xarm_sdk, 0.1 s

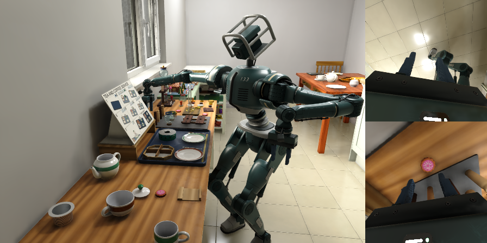R 335 -710 829, -1 0 -100, -83 -56 0, 57. L 239 421 871, 0 0 -100, 33 -94 0, 49. Base. Camera 1134 1095 1411, -49 -81 -33, -85 52 -2
right.set_servo_cartesian([334.8, -709.6, 829.0, 179.7, 0.4, -55.9])
right.set_gripper_position(442)
left.set_servo_cartesian([239.3, 420.9, 871.2, 179.9, 0.0, 19.3])
left.set_gripper_position(379)
base.move(0.0, 0.0, 0.0)

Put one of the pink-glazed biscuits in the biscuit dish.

right.set_servo_cartesian([331.1, -720.7, 806.4, 179.6, -0.2, -56.3])
left.set_servo_cartesian([239.2, 421.1, 871.2, 179.9, 0.0, 19.3])
base.move(-0.1, 0.0, 0.0)
